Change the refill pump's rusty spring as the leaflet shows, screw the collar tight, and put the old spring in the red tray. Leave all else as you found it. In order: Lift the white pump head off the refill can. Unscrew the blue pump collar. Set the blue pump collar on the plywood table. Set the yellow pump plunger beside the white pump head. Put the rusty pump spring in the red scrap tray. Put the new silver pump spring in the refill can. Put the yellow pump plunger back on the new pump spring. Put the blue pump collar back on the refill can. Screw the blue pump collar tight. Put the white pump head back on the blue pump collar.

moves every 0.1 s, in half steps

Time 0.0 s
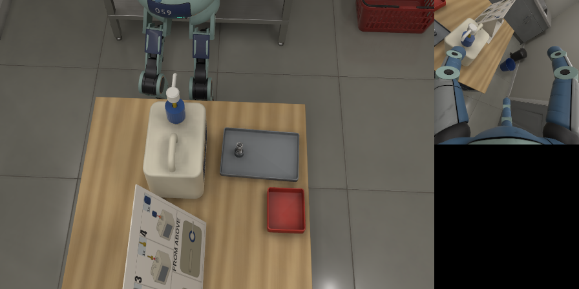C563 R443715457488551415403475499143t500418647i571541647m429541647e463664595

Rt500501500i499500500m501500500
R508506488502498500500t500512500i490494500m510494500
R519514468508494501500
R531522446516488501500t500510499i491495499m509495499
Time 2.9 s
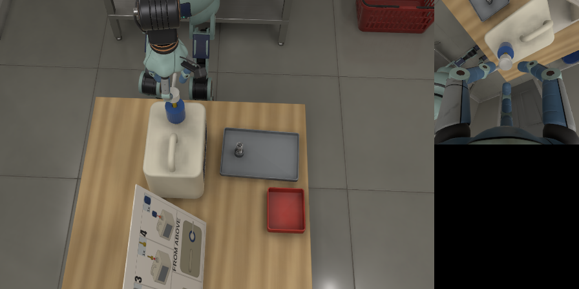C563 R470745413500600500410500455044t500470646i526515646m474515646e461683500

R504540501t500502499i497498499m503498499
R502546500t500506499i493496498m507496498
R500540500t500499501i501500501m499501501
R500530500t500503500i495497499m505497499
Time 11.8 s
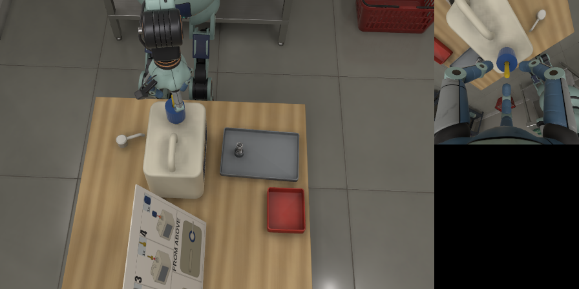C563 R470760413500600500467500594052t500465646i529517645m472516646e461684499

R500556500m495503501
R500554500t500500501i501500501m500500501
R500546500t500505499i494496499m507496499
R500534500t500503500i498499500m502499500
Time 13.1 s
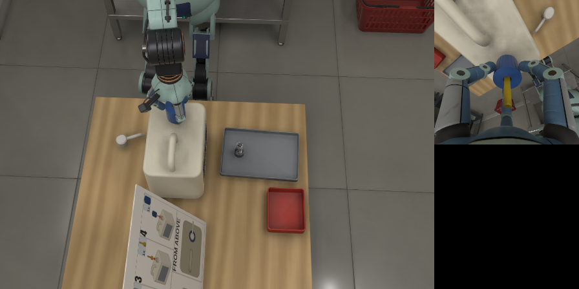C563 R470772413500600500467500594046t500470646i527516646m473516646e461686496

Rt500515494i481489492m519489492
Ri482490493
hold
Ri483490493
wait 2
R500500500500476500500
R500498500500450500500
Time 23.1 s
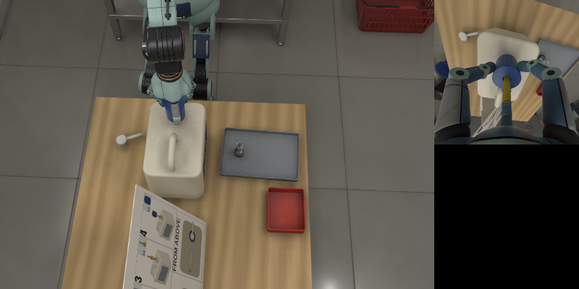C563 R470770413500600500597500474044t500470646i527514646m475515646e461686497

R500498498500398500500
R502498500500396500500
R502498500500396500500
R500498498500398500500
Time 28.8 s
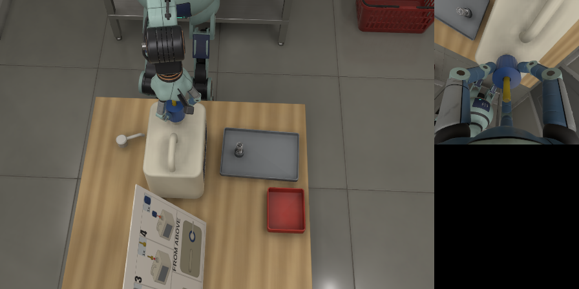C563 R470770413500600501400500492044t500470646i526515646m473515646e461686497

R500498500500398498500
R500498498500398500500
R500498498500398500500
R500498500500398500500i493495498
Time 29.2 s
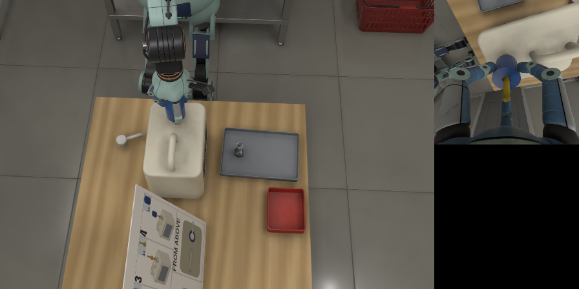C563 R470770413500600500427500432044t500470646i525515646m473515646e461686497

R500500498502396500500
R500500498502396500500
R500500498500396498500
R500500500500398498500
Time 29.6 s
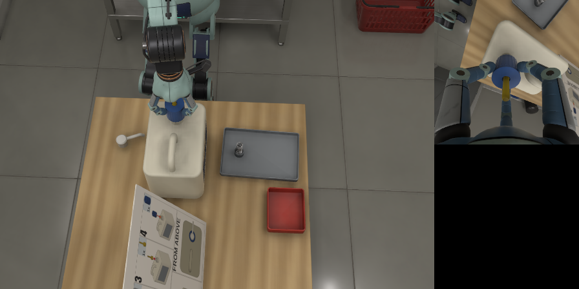C563 R470770413500600500496500400044t500470646i526514646m473515646e461686497

R500498498500398500500
R500500498500396500500
R500500498500398500500
R500498500500398500500
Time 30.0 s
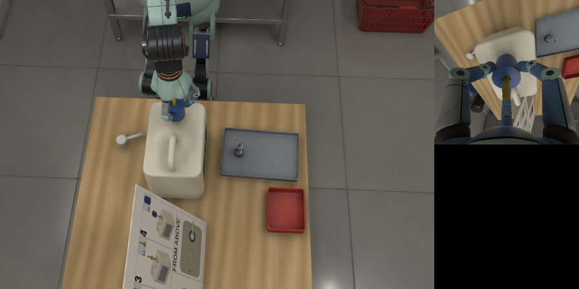C563 R470770413500600500567500426044t500470646i526514646m474515646e461686497

R500500498502398500500
R500500498502398500500
R500500498500398500500
R500500500500396500500
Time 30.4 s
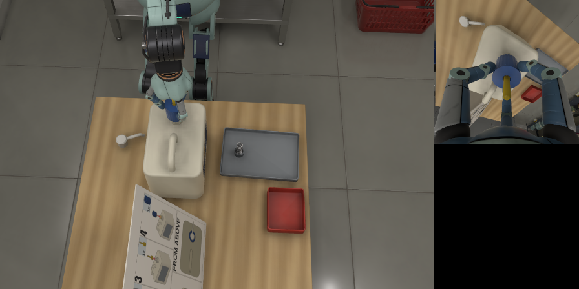C563 R470769413500600500600500503044t500470646i527514646m475515646e461686497

R500500500500396500500
R500500498500398500500
R500500498500398498500
R500500500500398498500
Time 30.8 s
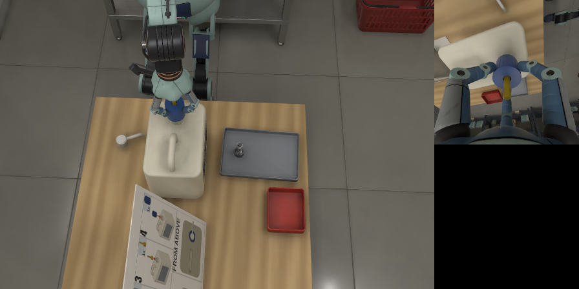C563 R470769413500600500569500572044t500470646i527514646m475516646e461686497

R500500500500400500500t500505498i493496497m506496498
R502500500500420500500t500502499i498498499m502499499
R502500500500446500500t500499500i501500500m500501500
Rt500497500i503501500m498502500
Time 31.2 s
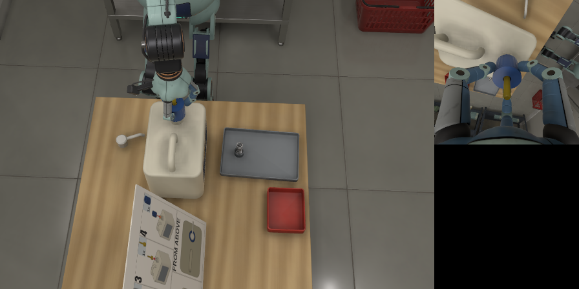C563 R470769413500600500521500598046t500470646i527515646m474516646e461685497

R500500500500502500500t500496500i503502500m497502500
R500500500500528500500
R500500500500548500500
R500500500500570500500t500499500m499500500
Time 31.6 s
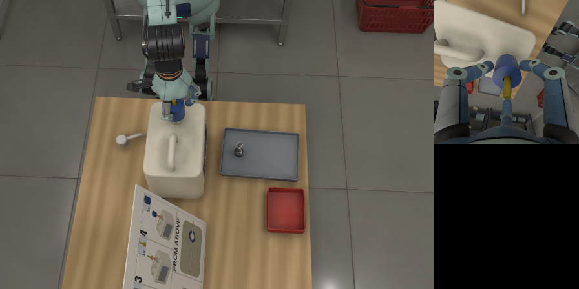C563 R470769413500600499528500596053t500466646i530516646m471518646e461685497

R500500500500586500500m499500500
R500500500500592500500i500501500
R500500500500592502500t500499500m499500500
R500500500500592502500
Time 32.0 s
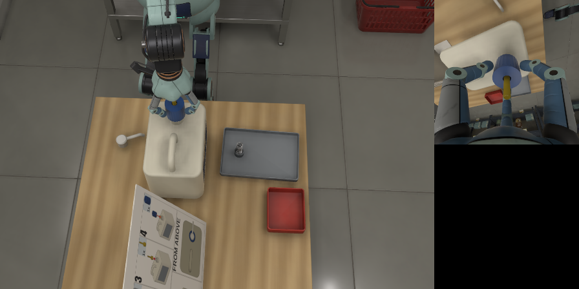C563 R470769413500600500585500553054t500465646i530517646m470518646e461686497

R500500500500594500500
R500500500500592500500
R500500500500592500500
R500500498498592500500
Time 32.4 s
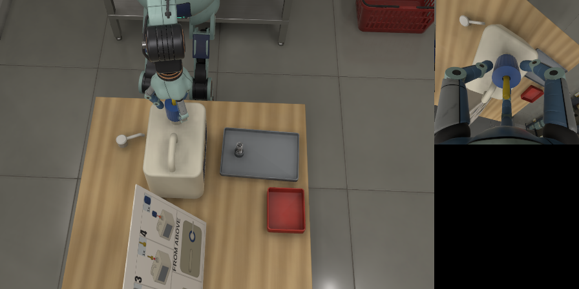C563 R470769413500600500599500486055t500465646i530518646m470518646e461686497

R500500498498590500500t500504500i496498500m503498500
R500500500500572500500
R500500500502552500500m503498500
Ri500499500m501499500
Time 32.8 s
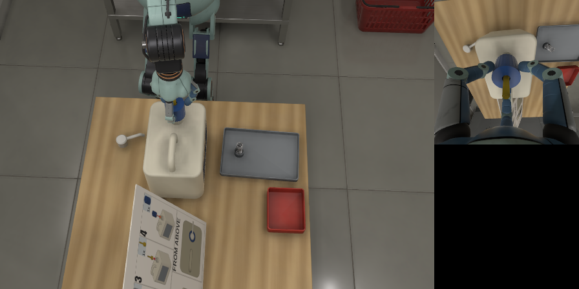C563 R470769413500600500577500436049t500468646i527516646m472516646e461686497

R500500500500498500500t500502499i496498499m503498499
R500500500500474500500t500506499i492496498m507496498
R500500500500452500500t500508498i489494496m510494497
R500500500500430500500
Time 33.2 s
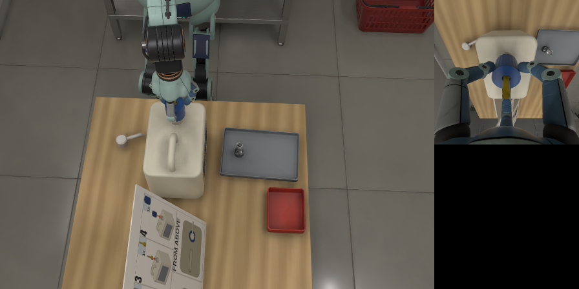C563 R470769413500600500583500444045t500469646i526516646m474515646e461686497

R500500500500414500500t500508498i490493496m510495497
R500500500500408500500
R500500500500406500500
R500498498500406500500
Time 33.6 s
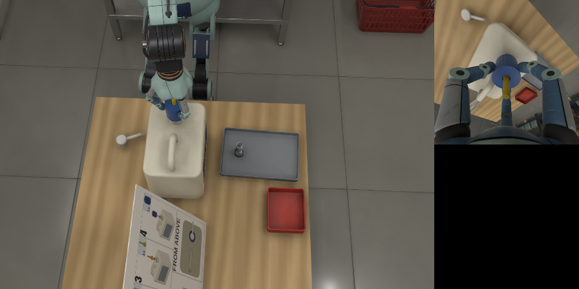C563 R470769413500600500599500515044t500470646i526516646m475514646e462685497

R500498498500408500500
R498500498502408498500
R498500498502406498500
R500500498500406500500
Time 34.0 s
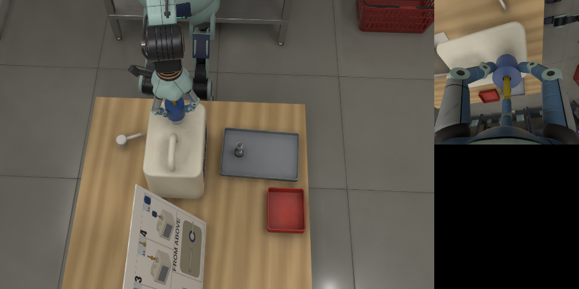C563 R470769413500600500566500575044t500470646i526516646m475515646e461686497

R500500500500410500500
R500500500500428500500
R500500500500448500500
R500496500500472500500
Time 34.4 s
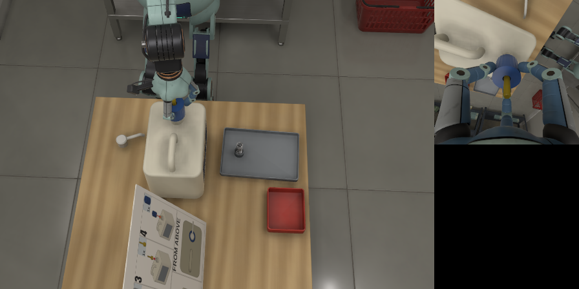C563 R470769413500600500517500599044t500470646i526516646m475515646e461686497

R500494500
hold
R500498500500500500500
hold
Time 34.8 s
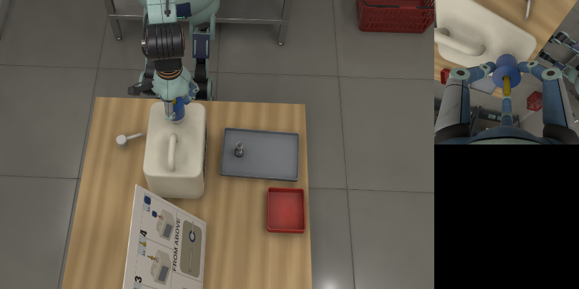C563 R470768413500600500513500599044t500470646i526516646m475515646e461685497

hold
R500482500
R500462500
R500444500
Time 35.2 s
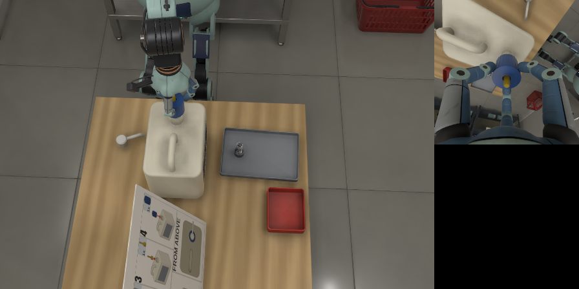C563 R470762413500600500513500599044t500470646i526516646m475515646e461685498

R500434500
R500432500
R500434500
R500446500
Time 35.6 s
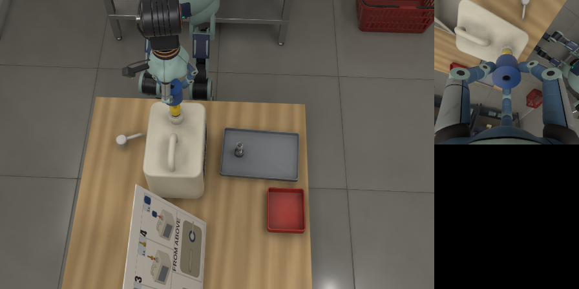C563 R470748413500600499513501599044t500470646i526515646m475515646e461683500

R500460500
R500480500
R500494500
hold
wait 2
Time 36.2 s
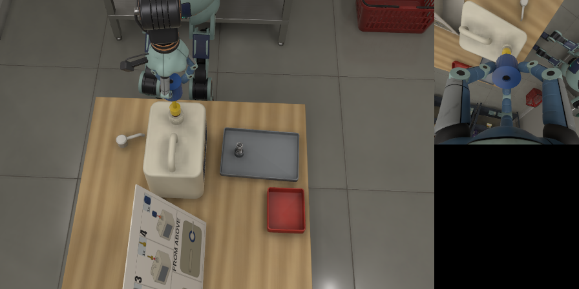C563 R470744413500600500513500599044t500470646i526515646m475515646e461683500

R487484508500504500500
R473472519500508500500
R450492538500514500500
R432526549500520500500
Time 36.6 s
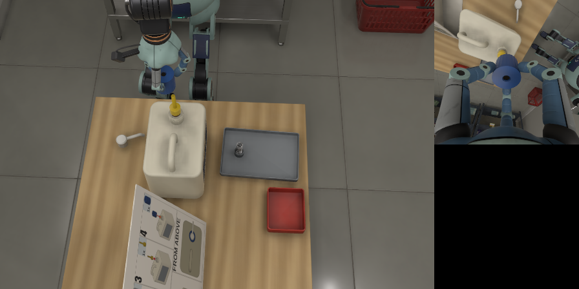C563 R464741417500600500519500598044t500470646i526515646m475515646e459679504

R428550552500522500500
R434566549500522500500
R442578541500520500500
R448586536500518502500
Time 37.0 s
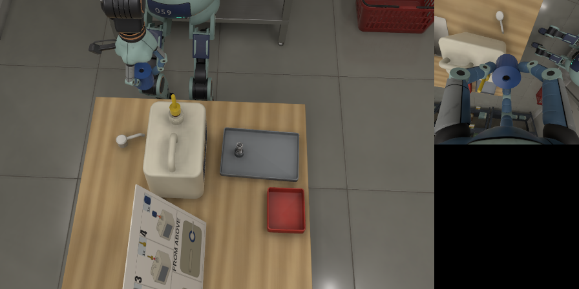C563 R450755427501600499535500594044t500470646i526515646m475515646e454673513

R453592533500518502500m510496497
R459596530500516500500
R466598525500514500500
R471602522500514502500
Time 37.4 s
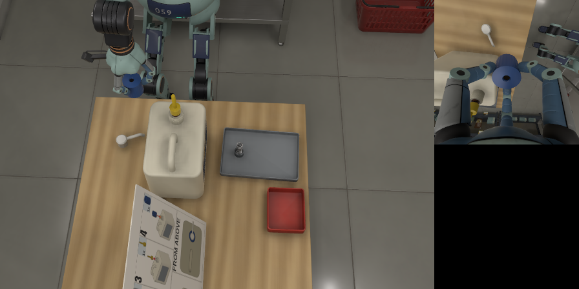C563 R440776434501600500546500589044t500470646i526515646m475515646e451674511

R479602516500514502500
R482604513500512500500
R487604508500510500500
R491600506500510500500
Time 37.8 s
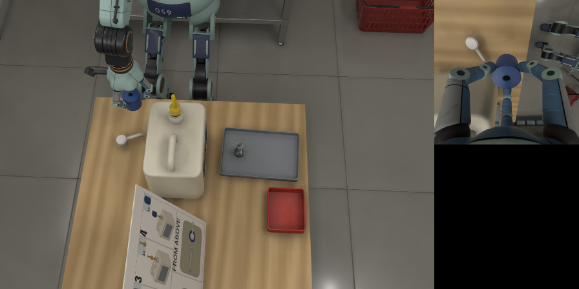C563 R436799437500600500554500584044t500470646i526515646m475516646e448681503

R495584505498508500500
R496562503498504500500
R498542502
R500530500m509494497
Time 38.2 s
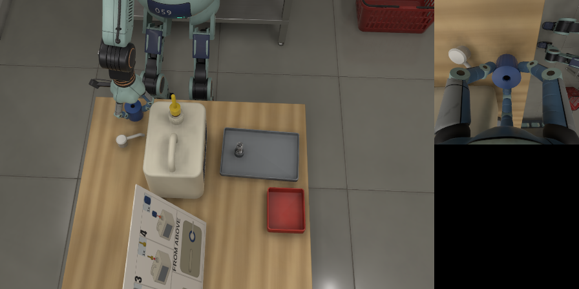C563 R435814438500600500557500582044t500470646i526515646m475516646e446688496

R500516500
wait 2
Rt500505498i492495497m507496497
Rt500502499i497498499m503499499
Rt500499500i501501500m499501500
Rt500497500i503502500m497502500
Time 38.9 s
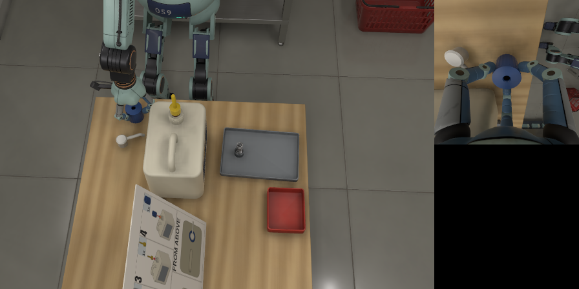C563 R436816438500600500557500582046t500469646i527516646m474516646e446688495

R500500500t500495500i504502500m496502500
Rt500494500i505503500m494503500
Ri504502500
hold
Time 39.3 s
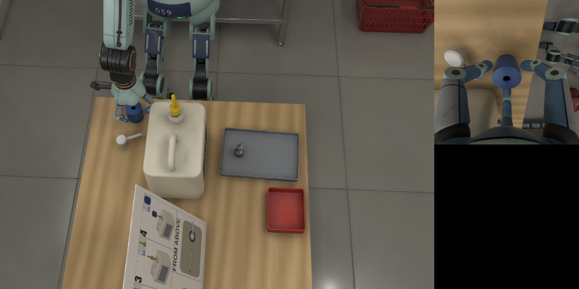C563 R436816438500600500557500582058t500463646i532519646m469519646e446689495

hold
hold
R500496500t500504501i496498501m503498501
R500476500
R500450500500502500500t500504500i496497500m503497500
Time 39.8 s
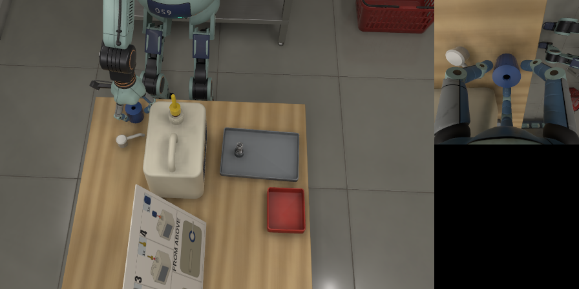C563 R436814438500600500557500582055t500465647i530518647m469518647e446687496

R502422500500508500500t500505500i496497500m504497500
R504402499500514500500t500504499i496497499m504498499
R506394497500516500500t500507498i492495497m508496497
R509394492502516500500t500502499i498499499m502499499
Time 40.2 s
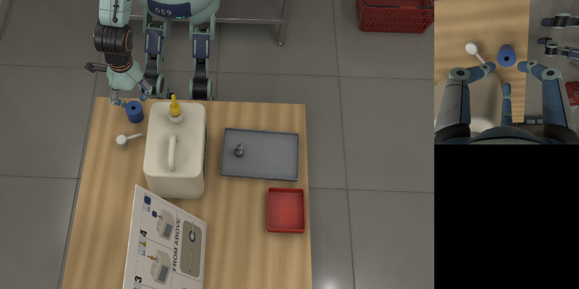C563 R436794437500600499564501577043t500471646i525514646m474515646e448678506

R514394487502516500500t500504499i495497499m504497499
R520394486500514500500t500498502i503502502m498501502
R527398481500512500500t500498501
R534402475502510500500t500497501i503502501
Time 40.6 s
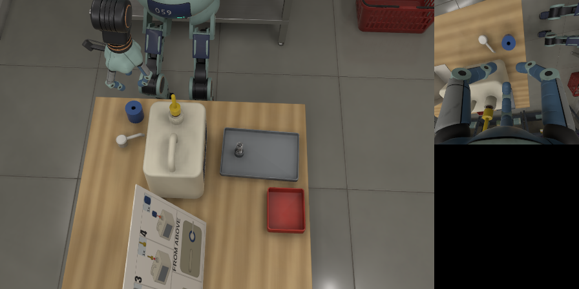C563 R441771434500600499572501569042t500471646i525514646m475514646e451673514

R543410468502508500500
R552418462500508500500
R565432454
R573448446502502500500
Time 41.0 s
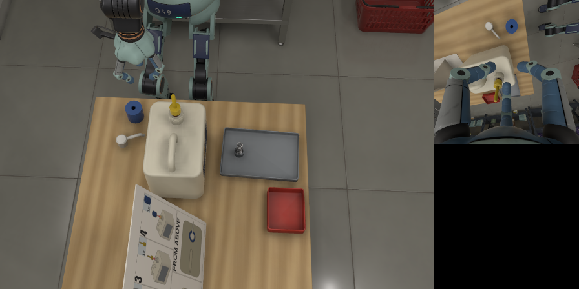C563 R452752426500600499576501565044t500470647i526515647m474515647e455674512

R579474441502502500500
R579494441
R563512454
R543520470498502498500
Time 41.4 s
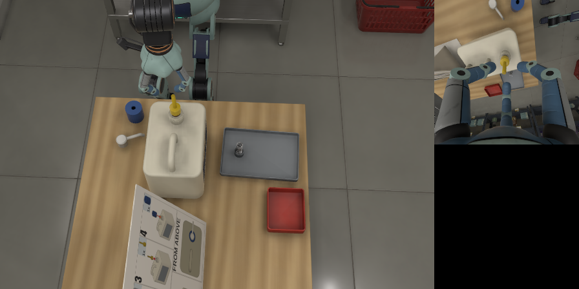C563 R468750415500600501576500565044t500470647i526515647m474515647e460682501

R520514486
R506506497
R500502500500500500500
hold
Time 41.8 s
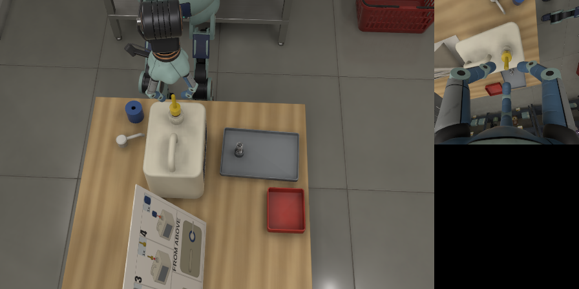C563 R470751413500600500577500564044t500470647i526515647m474515647e461683500

hold
R500516500t500502499i497498499m503498499
R498534500t500506498i493496497m508496497
R498548498t500502499i498499499m502499499
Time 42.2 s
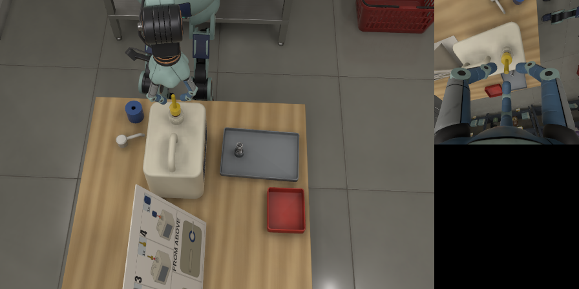C563 R470756413500600500577500564035t500474645i522513645m479512645e461684499

R500554500t500504500i495497499m505497499
R500556500t500498502i503502502m497502502
R500556500t500502502i500500502m500500502
R500546500t500501500i499499500m502499500
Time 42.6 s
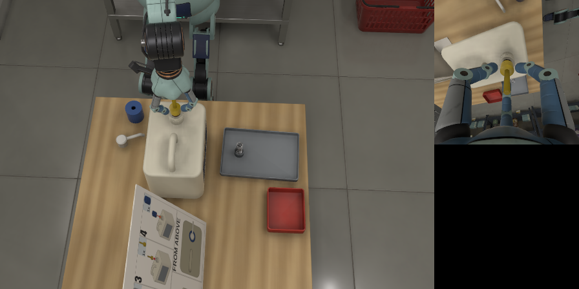C563 R470767413500600500577500564036t500474647i522513646m478513646e461685497

R500534500t500501500i501500500m500499500
R500520500t500501500i499500500
Rm499500500
hold
Rt500505500i496498500m504498500
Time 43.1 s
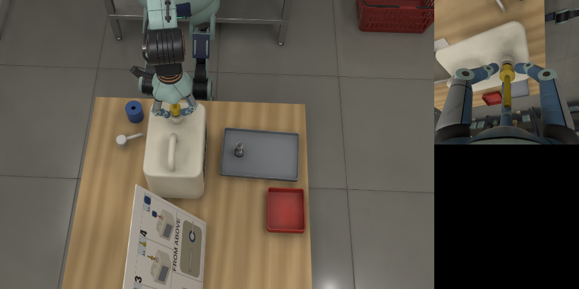C563 R470772413500600500577500564033t500476647i521513646m479512646e461686496

hold
Ri496498500
Rt500503499i496498499m503498499
Rt500506497i493495497m507496497
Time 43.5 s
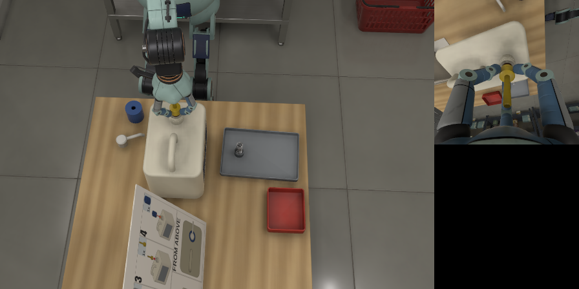C563 R470772413500600500577500564026t500480647i518511647m482510646e461686497

Rt500509496i490494495m511494495
hold
hold
R500484500
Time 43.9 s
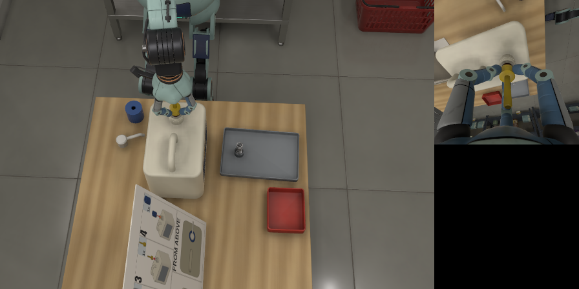C563 R470772413500600500577500564024t500481646i517510646m483510646e461686497

R500470500
R500466500t500507497
R500470500
R500482500
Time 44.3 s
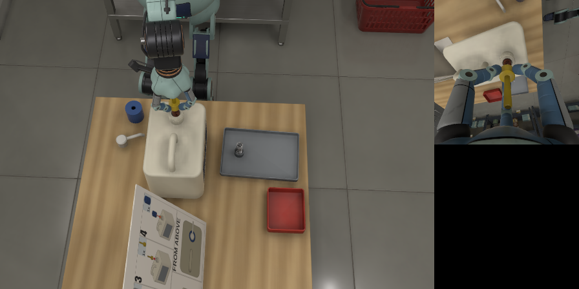C563 R470765413500600500577500564024t500481646i517510646m483510646e461685498

hold
hold
hold
hold
R484490493500504500500
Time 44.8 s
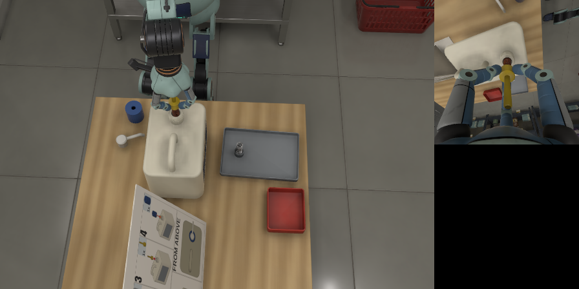C563 R470765413500600500577500564024t500481646i517510646m483510646e461685498

R464482482500508500500
R440500472500514500500
R422526463500518500500
R415546459500518500500
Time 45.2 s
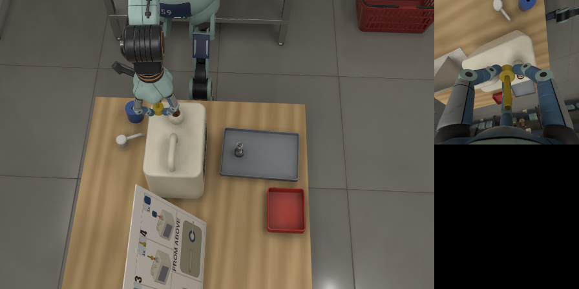C563 R458765407500600500583500556024t500481646i517510646m483510646e457690493

R419558460500518500500
R426568465500516500500
R433576468500514500500
R440582470498514500500
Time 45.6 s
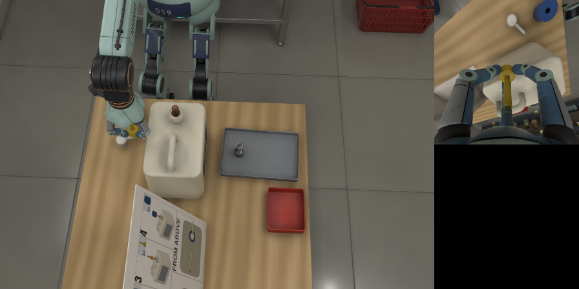C563 R441780399501600501589499546024t500481646i517510646m483510646e449702484

R448588473498512502500
R455592478498510502500i490496495m509494495
R464598482498510500500
R473598487498508500500
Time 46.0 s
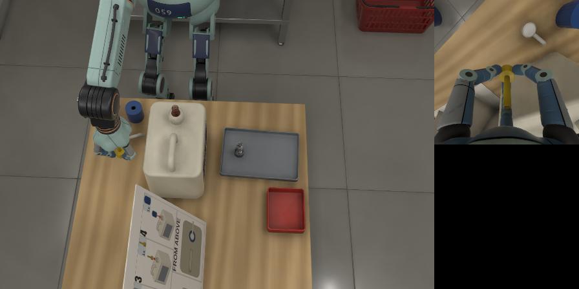C563 R431800394500600500593500538023t500481646i517510646m482509646e444716478

R482598491498506500500
R489580494
R495560497500502500500
R498542500
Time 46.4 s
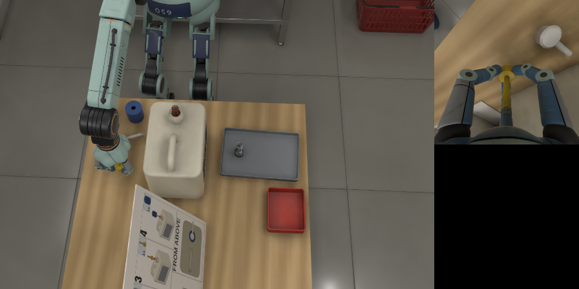C563 R429817393500600500594500535023t500481646i516511646m482509646e442727474

R500530500
R500514500
Ri492494496m510495495
R500500500
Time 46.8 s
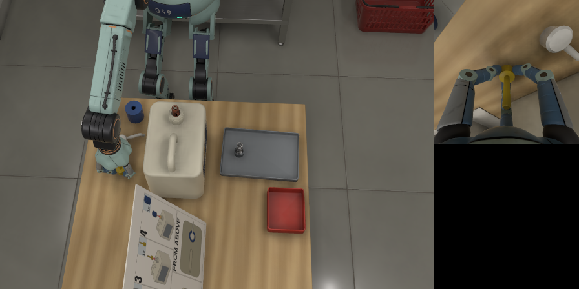C563 R429822393500600500594500535023t500481646i517510646m482509646e442729473

hold
Rt500505498i493496497m508496497
Rt500502499i497499499m502499499
Rt500499500i501501500m499500500
